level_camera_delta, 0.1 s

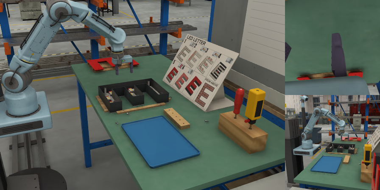R -128 537 1433, 1 100 0, -92 1 -39, 72. Base. Camera 622, 0 42 91, 100 -1 0

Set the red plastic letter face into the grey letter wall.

R484500553500499500501
